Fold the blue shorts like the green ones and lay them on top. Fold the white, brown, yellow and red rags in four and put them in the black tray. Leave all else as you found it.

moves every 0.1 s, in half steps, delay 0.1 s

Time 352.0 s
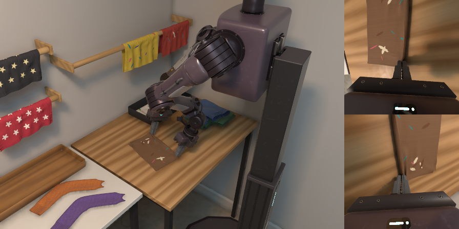C532 R481748594474594477425465444002e548625618 L512748551461592498576534555002e492644507

R501498498
L501498498
hold
R500498498
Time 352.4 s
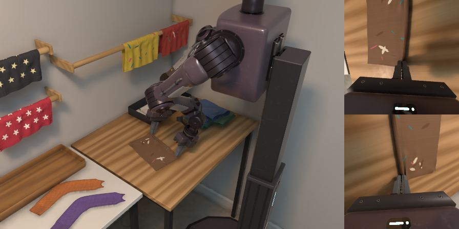C532 R480748594474594477425465444002e548625618 L512748551461592498576534555002e492644507

hold
hold
hold
R504498499500500500512 L502500500498500500512
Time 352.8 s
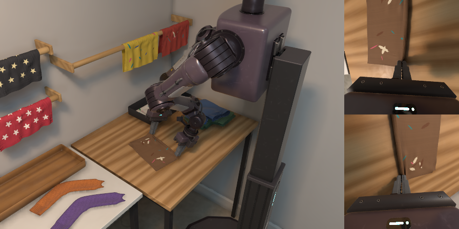C532 R480748594474594477425465444002e548625617 L512748551461592498576534555002e492644507

R507498503500500500518 L505500503498500500518
R507498504 L509498504
R509496504500500500522 L512496506502500501522
R509492504 L509494504
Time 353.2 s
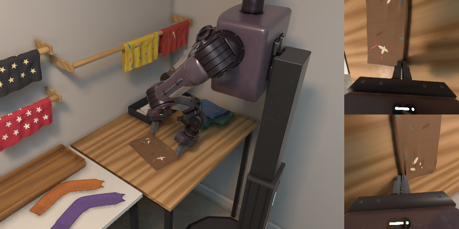C532 R481748595474594477424465444002e548625618 L513748552461592497576534555011e493644508

R509488504 L509490502500500500500
R506480501 L506480501
R504470499 L504470501
R501458498 L500458498e488492501
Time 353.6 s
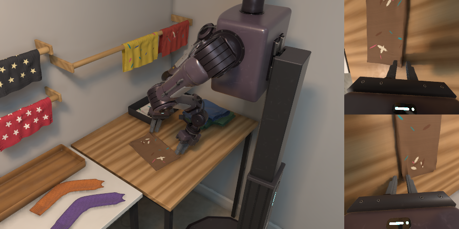C532 R483745596474594477424465444024e550623621 L514746553461592497576534555024e494644508

R499454496 L495454495e484488500
R504466489500506498500 L492466492500506500500
R512480483499514496500 L491480486498514499500
R521484477499524496500 L485484481495522497500
